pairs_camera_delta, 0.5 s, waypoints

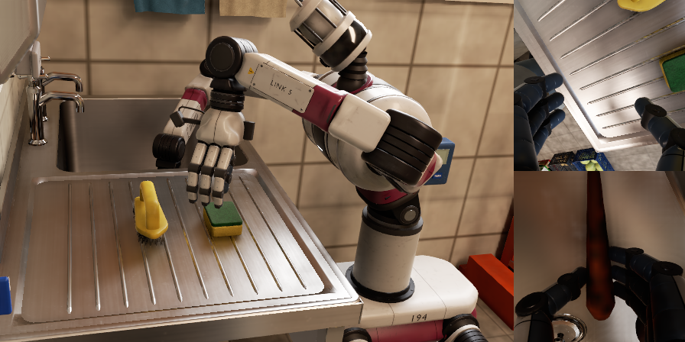R -259 153 1700, -9 93 36, -31 32 -90, 20, tips 0 -20 144, 23 17 146, 0 18 146, -23 19 146. L -74 34 1055, -14 97 20, 26 -16 95, 79, tips 0 50 145, 23 -47 147, 0 -47 147, -23 -47 146. Camera 1512, 8 -91 -41

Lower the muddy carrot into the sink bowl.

R: position x=-2 y=+23 z=+10 rotation rx=-0.1 ry=-0.1 rz=+0.2 grip=-1 thumb thumb_x=+0 thumb_y=-1 thumb_z=+0 index index_x=+0 index_y=+1 index_z=+0 middle middle_x=+0 middle_y=+1 middle_z=+0 ring ring_x=+0 ring_y=+1 ring_z=+0 | L: position x=+1 y=-1 z=+0 grip=+1 thumb thumb_x=+0 thumb_y=+0 thumb_z=+0 index index_x=+0 index_y=+0 index_z=+0 middle middle_x=+0 middle_y=+0 middle_z=+0 ring ring_x=+0 ring_y=+0 ring_z=+0
